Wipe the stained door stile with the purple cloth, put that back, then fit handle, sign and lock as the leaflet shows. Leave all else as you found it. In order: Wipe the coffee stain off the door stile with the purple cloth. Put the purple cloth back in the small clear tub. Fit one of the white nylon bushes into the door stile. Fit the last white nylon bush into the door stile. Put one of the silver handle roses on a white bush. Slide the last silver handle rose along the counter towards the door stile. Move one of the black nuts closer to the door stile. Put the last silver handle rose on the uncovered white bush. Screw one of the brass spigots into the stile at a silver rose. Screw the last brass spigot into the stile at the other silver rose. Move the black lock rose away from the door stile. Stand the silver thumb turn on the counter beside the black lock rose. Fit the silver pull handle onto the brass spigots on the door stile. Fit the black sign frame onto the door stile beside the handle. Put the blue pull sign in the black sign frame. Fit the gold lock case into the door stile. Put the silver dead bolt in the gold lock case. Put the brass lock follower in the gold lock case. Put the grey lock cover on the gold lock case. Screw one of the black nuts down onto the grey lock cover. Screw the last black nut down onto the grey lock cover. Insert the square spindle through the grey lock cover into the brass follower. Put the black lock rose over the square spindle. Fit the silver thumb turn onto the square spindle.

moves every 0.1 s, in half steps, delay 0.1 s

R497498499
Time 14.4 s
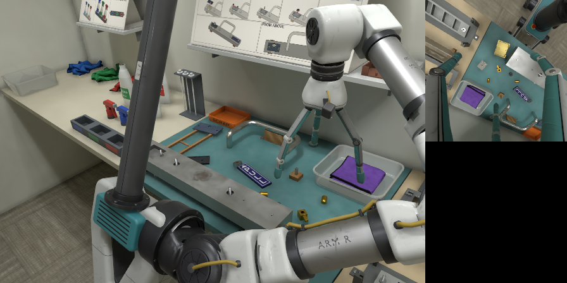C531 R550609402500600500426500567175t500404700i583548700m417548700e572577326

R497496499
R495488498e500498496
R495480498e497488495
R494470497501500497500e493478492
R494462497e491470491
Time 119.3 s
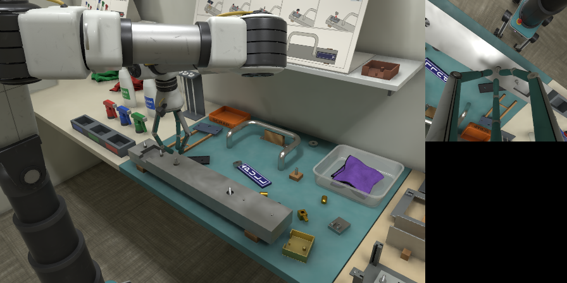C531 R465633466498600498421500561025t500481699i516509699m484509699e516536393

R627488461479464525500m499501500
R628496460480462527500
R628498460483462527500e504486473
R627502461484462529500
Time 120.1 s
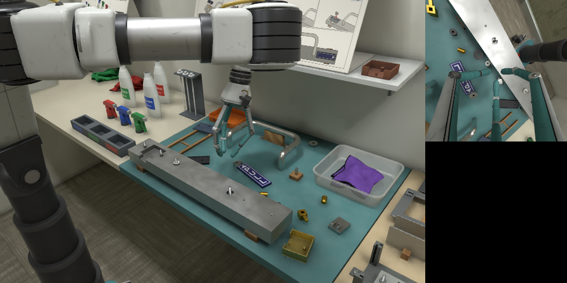C531 R502633453475594475406483530027t500480699i517510699m483510699e518533385

R505570497e494532519
R499542498
hold
hold
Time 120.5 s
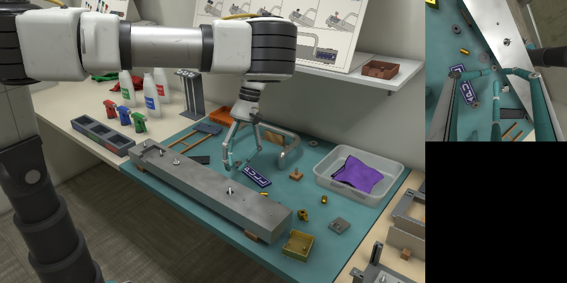C531 R505645452474593473406481527027t500480699i517510699m483510699e517539388

hold
hold
Ri512507500
Ri519511502
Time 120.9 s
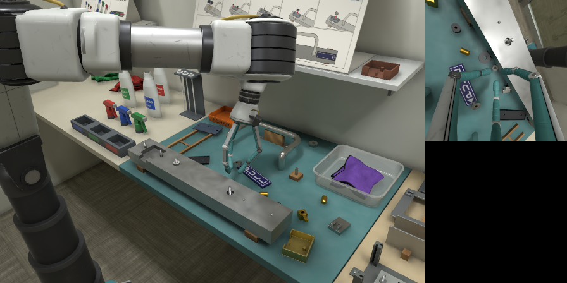C531 R505646452474593473405481527029t500480699i520512700m483510699e517539388

Ri521512503
Ri522512501
Ri522512500
Ri522513498
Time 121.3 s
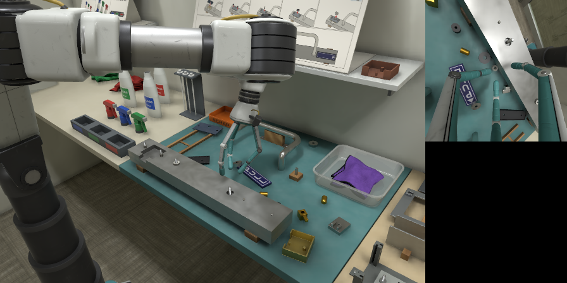C531 R505646452474593473405481527052t500480699i549528702m483510699e517539388

Ri522513497
Ri522513495
Ri522513494
Ri521512492
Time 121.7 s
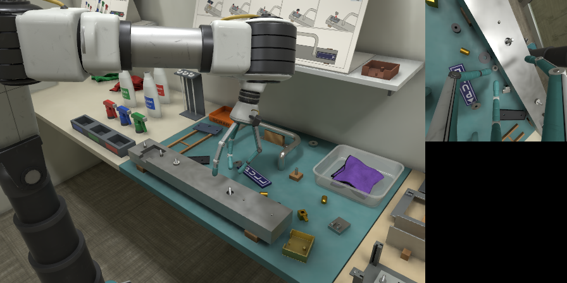C531 R505646452474593473405481527074t500480699i578545697m483510699e517539388

Ri520511491
Ri515509493
Ri510506496
Ri507504497
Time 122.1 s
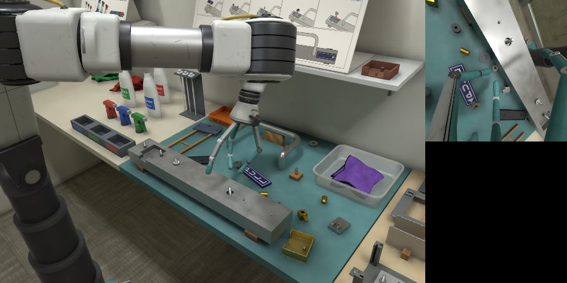C531 R505646452474593473405481527091t500480699i600558688m483510699e517539388

R493504495i503502499
R484516488i503502499
R482530485i503502499
R486540487i503502498
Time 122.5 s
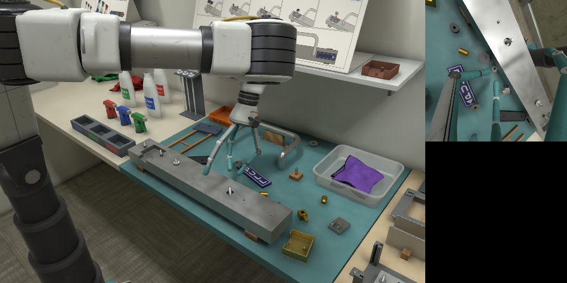C531 R504648450474593473405481527095t500480699i605561686m483510699e517540387

R492544493i504502498
R495548498
R495546498
R494542497i503502498
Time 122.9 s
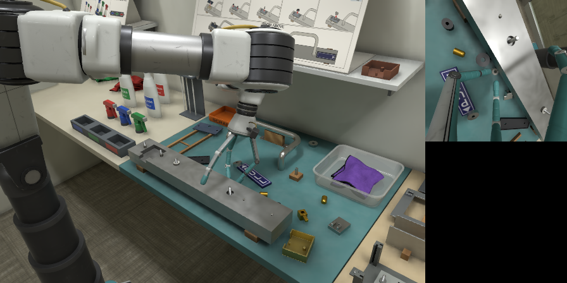C531 R503655450474593473405481527098t500480699i609563684m483510699e516543388

R488532491
R482518485i503502498
R481508483i502501499
R486500487i502501499
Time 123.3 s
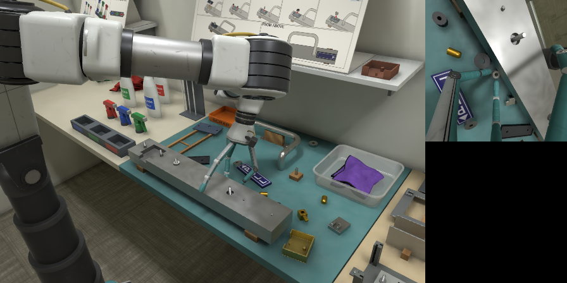C531 R501661448474593473405481527100t500480699i612565682m483510699e515547388

Ri502501499
Ri502501499
Ri502501498
Ri503501498
Rt500504501m503498501
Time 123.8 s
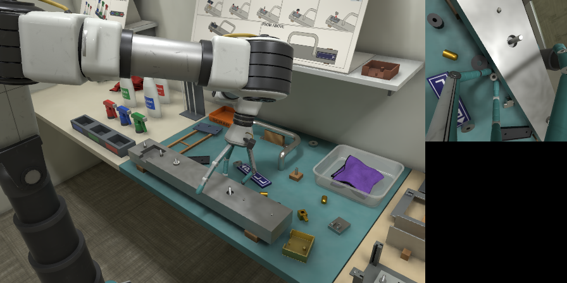C531 R500661447474593473405481527103t500480699i615567680m483510699e515547387

Ri501501500
Rt500505500i501501499m504498501
Rt500506499i502501498m505497499
Rt500507498m506496499
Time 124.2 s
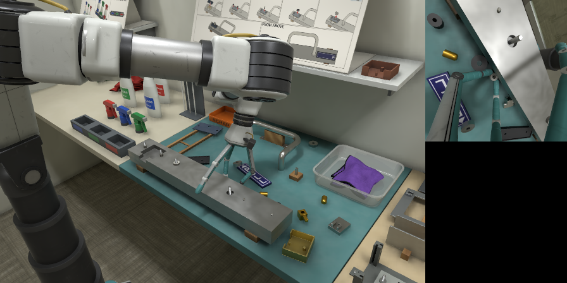C531 R500661447474593473405481527100t500484700i618568678m485509701e515547387

Rt500507499m506495499
Rt500507498m505493498
Rt500507498m506491497
Rt500508498i500500501m505489497
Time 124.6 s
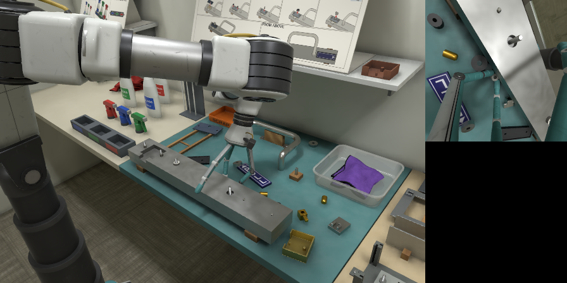C531 R500661447474593473405481527099t500487700i620569676m486510701e515547387

Rt500508498
hold
hold
R503498505e499498507
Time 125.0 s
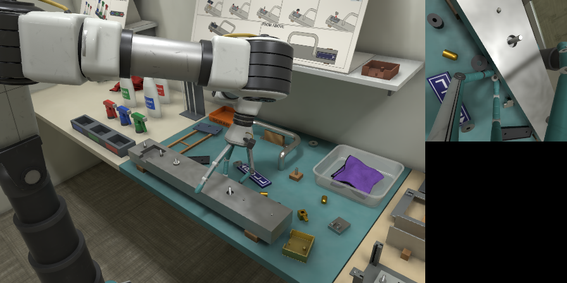C531 R500661447474593473405481527099t500488700i620569677m485509701e516547387

R508498511e499496514
R513496516
R513496516
hold
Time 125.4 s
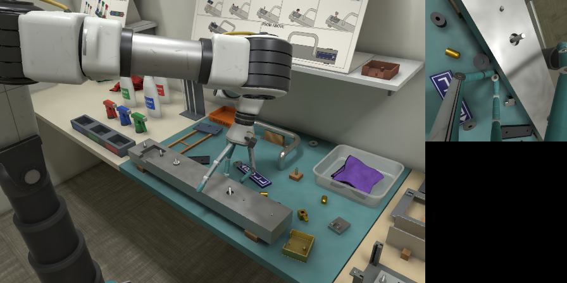C531 R502661448474593473405481527099t500488700i620569677m485509701e515546389

R503494505
R498484501
R498474501
R497474499
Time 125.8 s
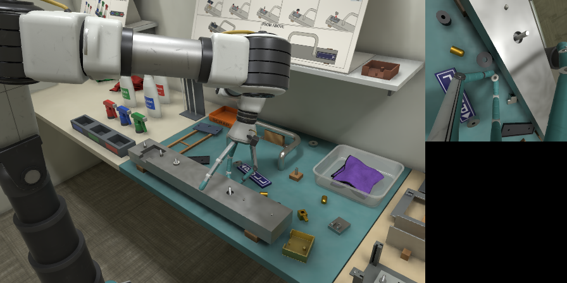C531 R503660450474593473405481527099t500488700i620569677m484509702e515546390

hold
hold
hold
hold
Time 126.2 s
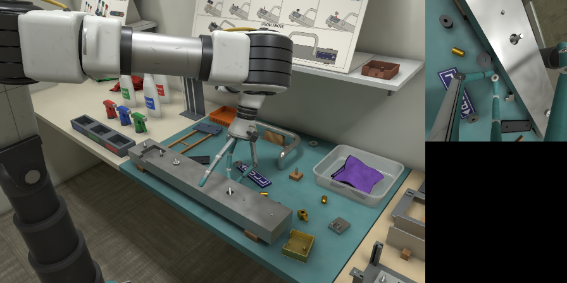C531 R503657450474593473405481527099t500488700i620569677m484509702e516545389

R497478499
R497456499
R497420499
R497396495e511450474
R496384475e512442455
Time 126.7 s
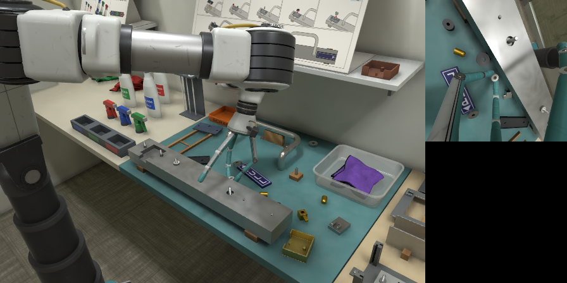C531 R503651450474593473405481527099t500488700i620569677m484509702e516542387

R492390447
R487418414
R485450392
R485486397
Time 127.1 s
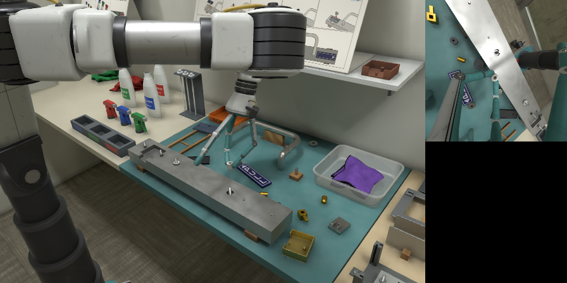C531 R502633441475593474405482527099t500488700i620569677m484509702e518532371

R486512421
R491524455
R493524479
hold
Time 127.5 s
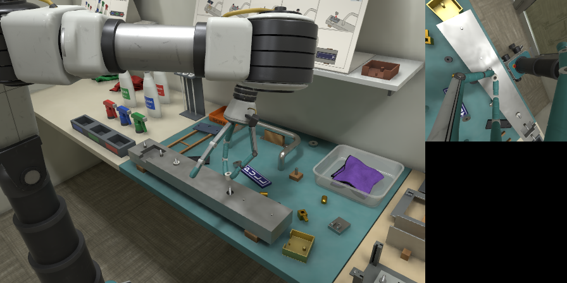C531 R501634429474593474405481527099t500488700i620569677m484509702e517533363

R496506497
hold
hold
R498498501
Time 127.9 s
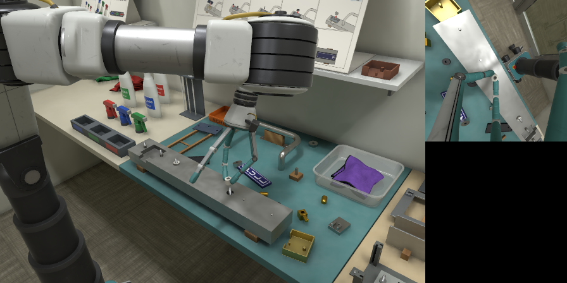C531 R501636428474593473405481527099t500488700i620569677m484509702e517533362

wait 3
R497498499503500501500
R499498498505500502500
R501498497506500503500
R503498496509500504500
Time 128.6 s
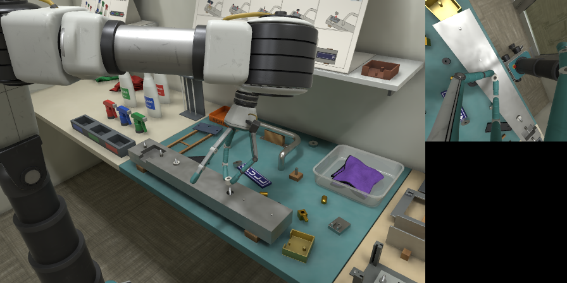C531 R501636428473593475406480526099t500488700i620569677m484509702e517533361

R503498496509500504500
R501498497509500504500
R499498498
R497502499
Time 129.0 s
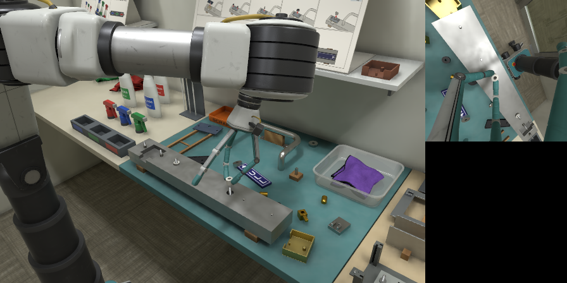C531 R501636428471593479406477525099t500488700i620569677m484509702e516533358

R497510499
R497518499
R497522499
R497526499e501504506
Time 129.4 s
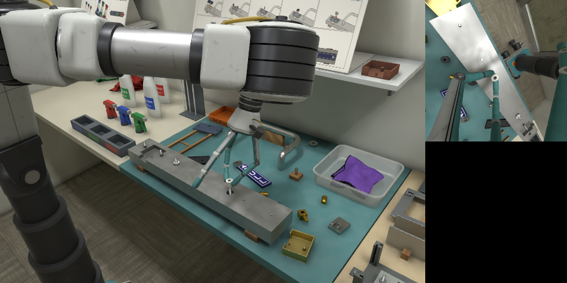C531 R501639427471593480406476525099t500488700i620569677m484509702e516534358

R498526501
R498526501
R498526501
R496524500
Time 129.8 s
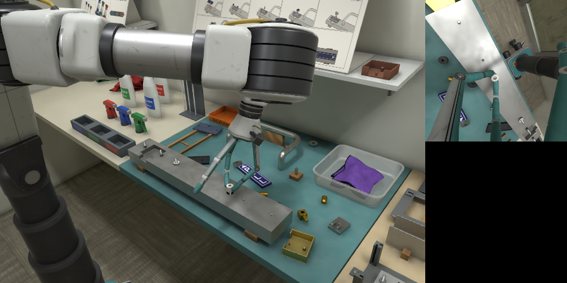C531 R501643428471593480406476525099t500489700i620569677m484509702e516535359

R497516499
R497508499
Rt500501499
hold
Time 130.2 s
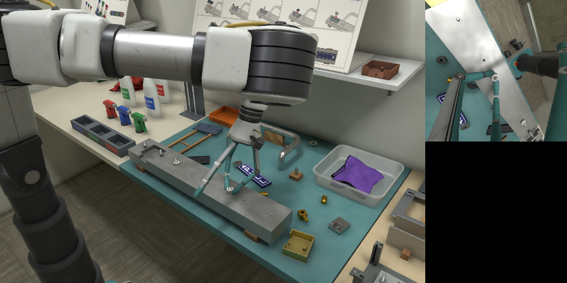C531 R501646428471594480406476525099t500488700i620569677m485509701e516536360

Rt500502499m506492498
Rt500504499
Rt500506499
Rt500507499
Rt500497499m496502500
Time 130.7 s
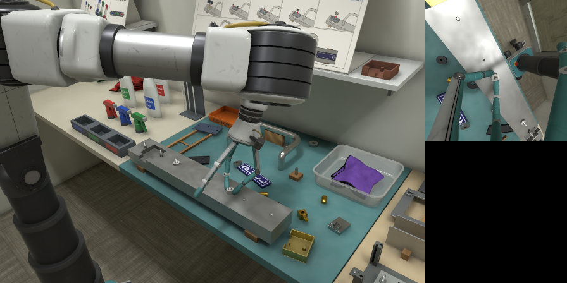C531 R501646428471594480406476525099t500488700i620569677m485510701e516536360

Rt500497499m495502500
Rt500497499m494501500
Rt500495500m494500501
Rt500494501m493499502
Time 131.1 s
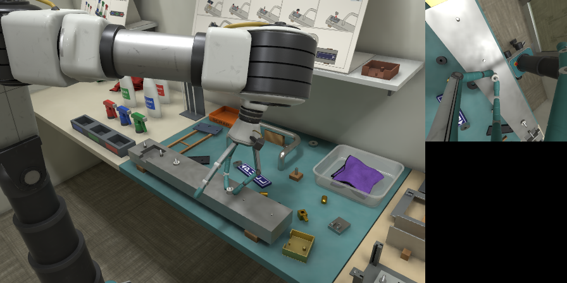C531 R501646428471594480406476525101t500486698i620569677m484511700e516536360

Rt500491502m494497502
Rt500490502m496496501
Rt500491502m497495501
hold
hold
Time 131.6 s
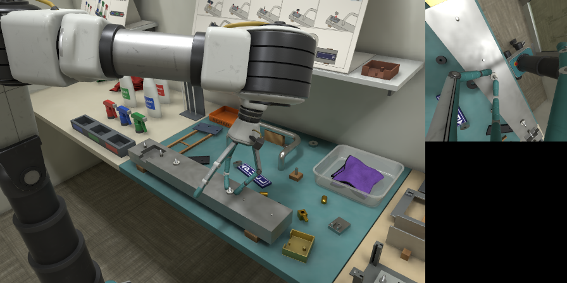C531 R501645428471594480406476525104t500481699i620569677m483508701e516536360

R499492498t500499502m501503501
R499482498m501505501
R499480498t500499502m502506500
Ri500500499m500501499
Rt500501499m498498498
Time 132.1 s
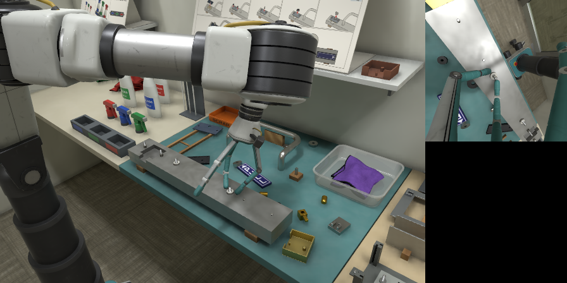C531 R501644428471594480406476525106t500480701i620569677m484513702e516536360

Rm497498499
Rt500500499
hold
Rm499500499
Ri493497506m501499500
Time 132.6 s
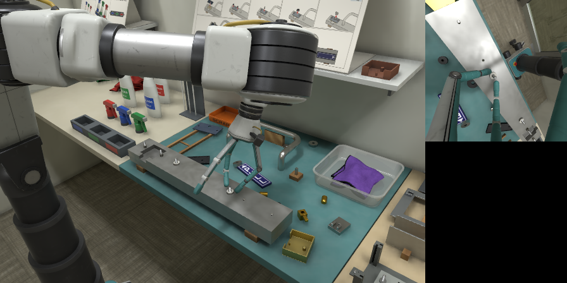C531 R501643428471594480406476525106t500480700i619569677m482511700e516535359

Ri482490514m501499500
Ri480489514m501499500
Ri480488513
Ri479488511
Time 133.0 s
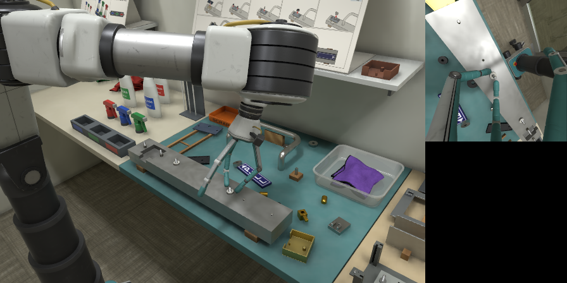C531 R501643428471594480406476525089t500480700i598557692m483510700e516535359

Ri479487510
Ri478487509
Ri478487507
Ri483490504
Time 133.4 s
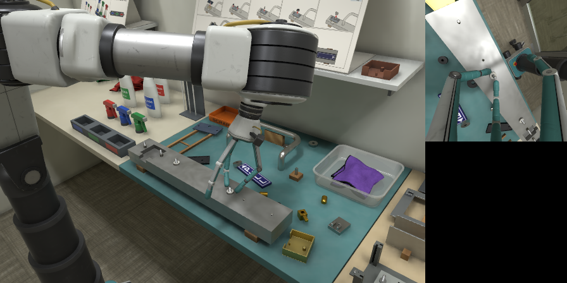C531 R501643428471594480406476525070t500480700i573542704m483510700e516535359

Ri489494501
Ri492496500
Ri493496499
Ri493496499
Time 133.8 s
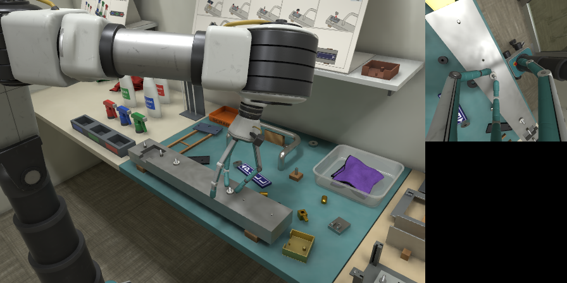C531 R501643428471594480406476525056t500480700i555532706m483510700e516535359

Ri493496499
Ri493496499
R498492501499504498500t500480500i484491495m483510500
R499482507497512495500i486492495
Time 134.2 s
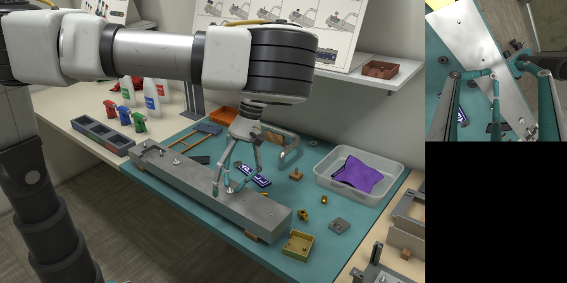C531 R501643428471594480406476525051t500479700i547527704m482511700e516535359

R505480518494528489500
R512488530491548484500
R518498541487566480500
R522506545487576475500e505500529
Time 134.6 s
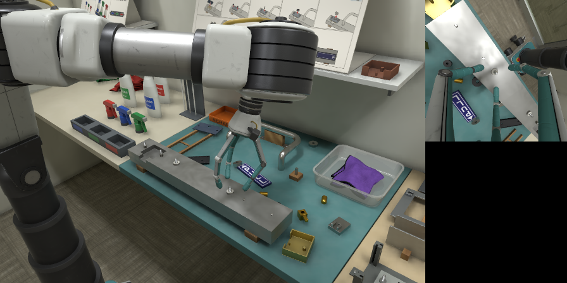C531 R503641431473595482411483542067t500460700i534520700m466520700e517535360

R521508548487580475500
R521508548488580474500
R523508547489580476500
R521510548490582478500
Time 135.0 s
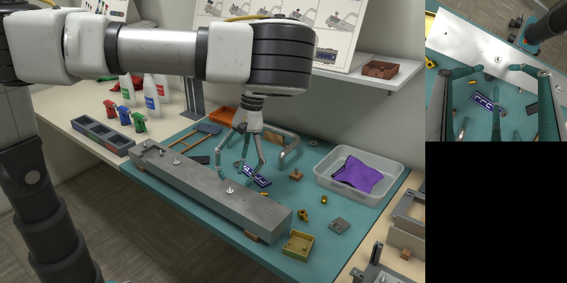C531 R508643440479597486442500581067t500460700i534520700m466520700e517535366

R523510547493582479500
R521508548493582479500e501506527
R521508548496582480500e501504527
R521508548497584481500e501502527
